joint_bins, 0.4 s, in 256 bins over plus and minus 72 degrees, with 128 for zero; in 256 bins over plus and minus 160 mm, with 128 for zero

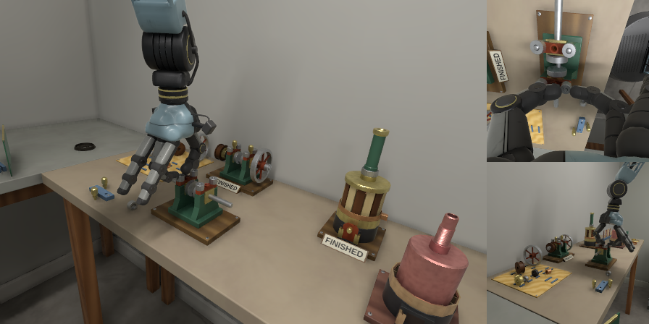R joints 39 27 30 130 -33 25 -153, 558 -110 976, 9 -2 -100, -98 16 -9, 12, tips 0 -22 158, 30 124 157, 0 13 161, -30 125 157. Torso joints 567. Base. Camera 68 -464 1253, 87 35 -36, 40 -91 9

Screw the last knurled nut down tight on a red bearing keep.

113 128 112 122 150 136 185 0 128 131 127 128 120 135 128 123 125 128 120 135 128 128 128 128
